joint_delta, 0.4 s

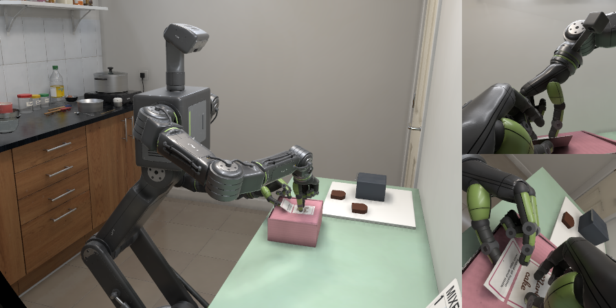R joints 70 28 -79 93 88 -57 -33, 470 4 92, 9 2 -100, 1 100 2, 10, tips 16 29 124, 15 64 125, 6 43 74, -10 40 66, -21 39 60. L joints -21 2 -22 116 -8 7 29, 412 11 105, 74 -57 -35, -54 -18 -82, 11, tips 14 -26 124, 15 -63 126, 6 -43 73, -10 -41 65, -21 -40 58. Torso joints 417. Base. Camera 653 -1412 662, -28 92 -27, 95 30 2

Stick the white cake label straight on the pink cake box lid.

R499500500498500501497497t498498501i499502500m500500500r500500500l500500499 L458504496522495518491501t501501501i500500500m500499501r500501500l500501501 B500500500
